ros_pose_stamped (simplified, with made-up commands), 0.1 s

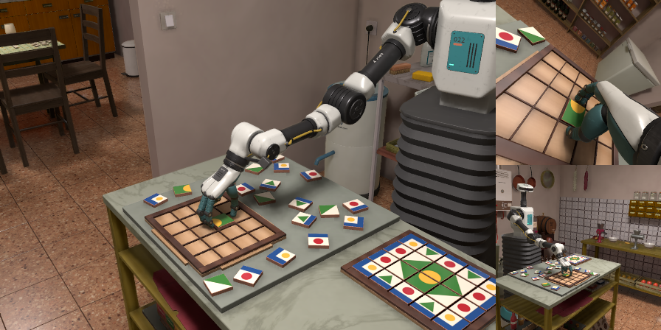R 685 -354 44, 0 0 -100, 97 -23 0, 58, tips 15 10 124, 24 83 126, 6 83 126, -10 42 57, -22 41 51. Base. Camera 1450 463 751, -65 -61 -45, -67 74 -3
pose: {position: {x: 0.6853, y: -0.3537, z: 0.0438}, orientation: {x: -0.785, y: -0.620, z: 0.001, w: 0.000}}
gripper: {position: 0.0582}
thumb: {thumb_x: 0.0149, thumb_y: 0.0098, thumb_z: 0.1244}
index: {index_x: 0.0242, index_y: 0.0830, index_z: 0.1256}
middle: {middle_x: 0.0065, middle_y: 0.0830, middle_z: 0.1257}
ring: {ring_x: -0.0100, ring_y: 0.0416, ring_z: 0.0570}
little: {little_x: -0.0219, little_y: 0.0408, little_z: 0.0514}
base: {forward: 0.0000, left: 0.0000, turn_left: 0.000}

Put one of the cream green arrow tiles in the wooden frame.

pose: {position: {x: 0.6854, y: -0.3538, z: 0.0439}, orientation: {x: -0.785, y: -0.620, z: 0.001, w: 0.000}}
gripper: {position: 0.0608}
thumb: {thumb_x: 0.0150, thumb_y: 0.0092, thumb_z: 0.1244}
index: {index_x: 0.0242, index_y: 0.0851, index_z: 0.1256}
middle: {middle_x: 0.0064, middle_y: 0.0850, middle_z: 0.1257}
ring: {ring_x: -0.0100, ring_y: 0.0405, ring_z: 0.0621}
little: {little_x: -0.0214, little_y: 0.0399, little_z: 0.0552}
base: {forward: 0.0001, left: 0.0000, turn_left: 0.000}
